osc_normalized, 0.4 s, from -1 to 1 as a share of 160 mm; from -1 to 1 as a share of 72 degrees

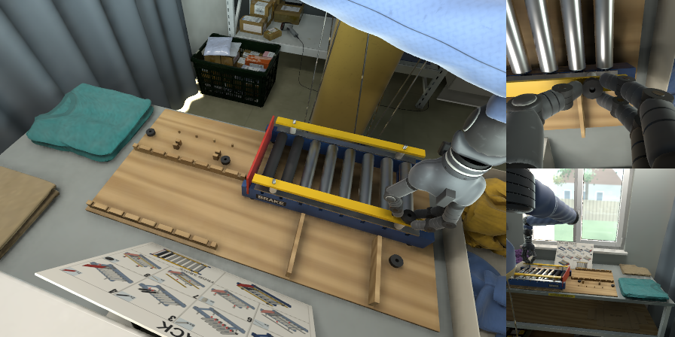R 776 49 137, 0 2 -100, 19 98 2, 20, tips 0 -22 177, 15 21 178, -15 19 178. Base. Camera 1105 -225 653, -57 -14 -81, -24 97 0

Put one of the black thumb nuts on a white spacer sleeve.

[-0.014, 0.006, 0.003, 0.004, 0.001, -0.567, 0.94, 0.000, 0.009, -0.005, 0.000, -0.007, -0.007, 0.000, 0.000, 0.000, 0.000, 0.000, 0.000]
